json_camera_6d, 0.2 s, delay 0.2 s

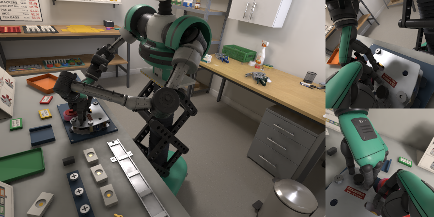R -347 1 886, 9 96 25, -83 21 -52, 0, tips 17 40 122, 17 50 123, 6 44 68, -10 40 61, -21 40 55. L -332 34 824, -10 86 50, 14 51 -85, 24, tips 15 -20 124, 15 -74 125, 6 -44 74, -10 -40 66, -22 -39 60. Base. Camera 537, 10 -85 -51
{"right": {"position": [-0.347, 0.001, 0.886], "rotation": [0.549, 0.158, -0.821, -0.830, 0.212, -0.515], "gripper": 0.000, "thumb": [0.017, 0.040, 0.122], "index": [0.017, 0.050, 0.123], "middle": [0.006, 0.044, 0.068], "ring": [-0.010, 0.040, 0.061], "little": [-0.021, 0.040, 0.055]}, "left": {"position": [-0.332, 0.034, 0.824], "rotation": [0.985, 0.010, 0.173, 0.144, 0.510, -0.848], "gripper": 0.024, "thumb": [0.015, -0.020, 0.124], "index": [0.015, -0.074, 0.125], "middle": [0.006, -0.044, 0.074], "ring": [-0.010, -0.040, 0.066], "little": [-0.022, -0.039, 0.060]}, "base": [0.000, 0.000, 0.000]}

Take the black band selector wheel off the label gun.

{"right": {"position": [-0.349, 0.011, 0.891], "rotation": [0.546, 0.167, -0.821, -0.833, 0.217, -0.510], "gripper": 0.001, "thumb": [0.015, 0.035, 0.125], "index": [0.016, 0.057, 0.125], "middle": [0.006, 0.044, 0.071], "ring": [-0.010, 0.039, 0.063], "little": [-0.021, 0.039, 0.057]}, "left": {"position": [-0.333, 0.037, 0.822], "rotation": [0.985, 0.008, 0.172, 0.144, 0.511, -0.847], "gripper": 0.024, "thumb": [0.015, -0.020, 0.124], "index": [0.015, -0.074, 0.125], "middle": [0.006, -0.044, 0.075], "ring": [-0.010, -0.040, 0.066], "little": [-0.022, -0.039, 0.060]}, "base": [0.000, 0.000, 0.000]}
